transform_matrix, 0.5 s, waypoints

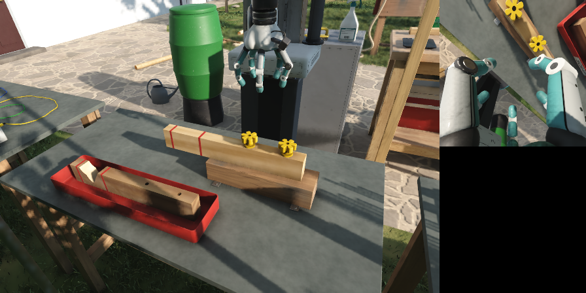R 467 154 302, 0 0 -100, -9 -100 0, 100, tips 0 -58 147, 54 -17 147, 34 47 146, -34 47 146, -55 -18 147. Base. Camera 1178 403 584, -72 -41 -56, -46 89 -6
matrix: 0.996 -0.092 0.002 0.467 -0.092 -0.996 0.002 0.154 0.001 -0.003 -1.000 0.302; gripper: 0.100; thumb: 0.000 -0.058 0.147; index: 0.054 -0.017 0.147; middle: 0.034 0.047 0.146; ring: -0.034 0.047 0.146; little: -0.055 -0.018 0.147
base: 0.000 0.000 0.000

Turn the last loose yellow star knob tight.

done
